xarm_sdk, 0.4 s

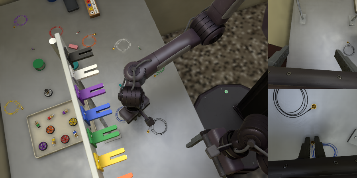R 514 -175 12, 0 0 -100, 97 25 0, 10. L 455 107 236, 54 -4 -84, -20 -98 -8, 110. Camera 618 131 1020, -14 -37 -92, -87 49 -7
right.set_servo_cartesian([514.5, -175.0, 12.0, -180.0, 0.0, 104.4])
right.set_gripper_position(76)
left.set_servo_cartesian([455.4, 107.3, 235.8, -174.8, -32.5, -14.4])
left.set_gripper_position(850)

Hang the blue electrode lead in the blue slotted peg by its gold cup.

right.set_servo_cartesian([514.9, -175.0, 15.5, -180.1, 0.0, 104.4])
right.set_gripper_position(53)
left.set_servo_cartesian([456.1, 107.2, 235.6, -174.7, -32.5, -14.4])
